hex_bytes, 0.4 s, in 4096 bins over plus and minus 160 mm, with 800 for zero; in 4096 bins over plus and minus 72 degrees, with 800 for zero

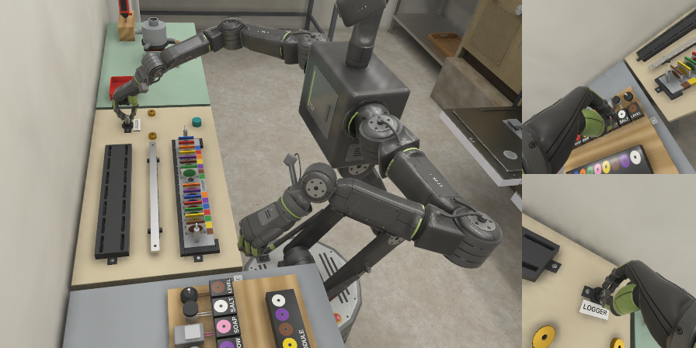R -389 901 1246, 0 100 0, -100 0 -3, 14, tips 15 33 125, 24 62 125, 6 62 125, -9 40 66, -21 39 60. L 54 741 572, -1 100 0, 96 1 28, 0, tips 15 -42 124, 24 -50 125, 6 -50 125, -10 -42 60, -22 -40 55. Base. Camera 947, 6 67 74, 100 -9 0

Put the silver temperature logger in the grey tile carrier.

8018007E8800800800FFF8038207FA7F68008048007FE7FC800800800800800800800800800800800800FFF800800800800800800800800800800800800800800800800800800
